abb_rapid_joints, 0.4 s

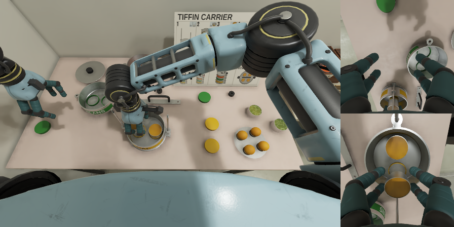R joints 97 -6 -107 95 -84 72 105, 320 113 97, 0 0 -100, -100 10 0, 43, tips 19 -30 131, 19 30 131, -19 32 131, -19 -32 131. L joints 107 95 -107 122 -91 91 22, 363 401 160, 0 0 -100, 100 -9 0, 67, tips 18 42 131, 19 -42 131, -19 -42 131, -19 42 131. Torso joints 677. Base. Head 0 63. Camera 116 3 576, 45 0 -89, 0 -100 0
T_ROB_R: MoveAbsJ [96.7,-6.2,-106.6,95.0,-84.4,72.4,104.8], vmax, fine, tool0;
T_ROB_R: g_MoveTo 43.4;
T_ROB_R: Set_thumb [18.6,-29.6,131.0];
T_ROB_R: Set_index [18.6,30.0,130.8];
T_ROB_R: Set_middle [-18.6,32.1,131.4];
T_ROB_R: Set_ring [-18.6,-31.6,131.2];
T_ROB_L: MoveAbsJ [106.7,94.6,-106.6,121.6,-91.4,90.8,21.9], vmax, fine, tool0;
T_ROB_L: g_MoveTo 67.3;
T_ROB_L: Set_thumb [18.3,41.5,131.0];
T_ROB_L: Set_index [18.6,-42.0,131.1];
T_ROB_L: Set_middle [-18.6,-41.9,130.8];
T_ROB_L: Set_ring [-18.6,42.3,130.9];
Set_torso [676.6];
Set_base [0.0,0.0,0.0];
Set_head [0.0,62.9];

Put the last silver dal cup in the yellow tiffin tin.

T_ROB_R: MoveAbsJ [92.8,-7.9,-110.8,92.5,-87.8,68.8,105.0], vmax, fine, tool0;
T_ROB_R: g_MoveTo 44.0;
T_ROB_R: Set_index [18.6,30.3,130.9];
T_ROB_R: Set_middle [-18.6,6.1,124.4];
T_ROB_R: Set_ring [-18.6,-5.6,124.2];
T_ROB_L: g_MoveTo 67.7;
T_ROB_L: Set_thumb [18.3,41.7,131.0];
T_ROB_L: Set_index [18.6,-41.7,131.0];
T_ROB_L: Set_middle [-18.6,-41.6,131.5];
T_ROB_L: Set_ring [-18.6,42.3,130.8];
Set_base [-0.1,0.0,0.0];
Set_head [-0.1,62.8];
